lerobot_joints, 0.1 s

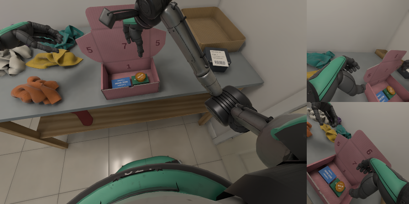R joints 47 13 -32 114 20 -99 22, 523 -37 997, 10 -1 -99, 94 33 10, 63, tips 15 7 125, 21 85 126, 4 86 125, -13 86 121, -27 89 109. L joints 41 50 -21 83 104 -57 8, 597 240 992, -3 -82 -57, -99 11 -10, 50, tips 15 -14 124, 21 -79 125, 4 -80 125, -12 -81 122, -28 -83 109. Torso joints 248. Base. Camera 122 -15 1284, 49 -12 -86, -20 -98 2
{"right_j1.pos": 47.1, "right_j2.pos": 13.0, "right_j3.pos": -32.5, "right_j4.pos": 113.7, "right_j5.pos": 19.6, "right_j6.pos": -98.7, "right_j7.pos": 22.4, "right_grip.pos": 66, "right_thumb_x.pos": 15.1, "right_thumb_y.pos": 7.3, "right_thumb_z.pos": 124.6, "right_index_x.pos": 21.3, "right_index_y.pos": 85.4, "right_index_z.pos": 125.8, "right_middle_x.pos": 3.6, "right_middle_y.pos": 85.9, "right_middle_z.pos": 125.2, "right_ring_x.pos": -12.7, "right_ring_y.pos": 86.3, "right_ring_z.pos": 121.4, "right_little_x.pos": -27.2, "right_little_y.pos": 88.7, "right_little_z.pos": 109.4, "left_j1.pos": 41.4, "left_j2.pos": 49.9, "left_j3.pos": -20.8, "left_j4.pos": 82.5, "left_j5.pos": 104.2, "left_j6.pos": -56.7, "left_j7.pos": 8.2, "left_grip.pos": 53, "left_thumb_x.pos": 14.9, "left_thumb_y.pos": -14.0, "left_thumb_z.pos": 124.5, "left_index_x.pos": 20.9, "left_index_y.pos": -79.4, "left_index_z.pos": 125.3, "left_middle_x.pos": 3.6, "left_middle_y.pos": -79.6, "left_middle_z.pos": 125.2, "left_ring_x.pos": -12.2, "left_ring_y.pos": -80.7, "left_ring_z.pos": 121.6, "left_little_x.pos": -27.8, "left_little_y.pos": -82.7, "left_little_z.pos": 109.2, "t1.pos": 248.3, "forward.pos": 0.0, "left.pos": 0.0, "turn_left.pos": 0.0}

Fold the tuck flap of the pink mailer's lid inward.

{"right_j1.pos": 55.4, "right_j2.pos": 12.9, "right_j3.pos": -34.8, "right_j4.pos": 112.5, "right_j5.pos": 19.0, "right_j6.pos": -100.7, "right_j7.pos": 29.4, "right_grip.pos": 66, "right_thumb_x.pos": 14.4, "right_thumb_y.pos": 6.9, "right_thumb_z.pos": 124.6, "right_index_x.pos": 21.3, "right_index_y.pos": 85.3, "right_index_z.pos": 125.8, "right_middle_x.pos": 3.7, "right_middle_y.pos": 86.2, "right_middle_z.pos": 125.1, "right_ring_x.pos": -12.7, "right_ring_y.pos": 86.5, "right_ring_z.pos": 121.4, "right_little_x.pos": -28.1, "right_little_y.pos": 88.9, "right_little_z.pos": 109.3, "left_j1.pos": 44.7, "left_j2.pos": 47.2, "left_j3.pos": -23.2, "left_j4.pos": 80.1, "left_j5.pos": 102.5, "left_j6.pos": -54.6, "left_j7.pos": 18.5, "left_grip.pos": 53, "left_thumb_x.pos": 15.0, "left_thumb_y.pos": -13.7, "left_thumb_z.pos": 124.5, "left_index_x.pos": 20.9, "left_index_y.pos": -78.9, "left_index_z.pos": 125.3, "left_middle_x.pos": 3.6, "left_middle_y.pos": -79.7, "left_middle_z.pos": 125.2, "left_ring_x.pos": -12.3, "left_ring_y.pos": -80.5, "left_ring_z.pos": 121.6, "left_little_x.pos": -28.0, "left_little_y.pos": -82.8, "left_little_z.pos": 109.1, "t1.pos": 248.1, "forward.pos": 0.0, "left.pos": 0.0, "turn_left.pos": 0.0}
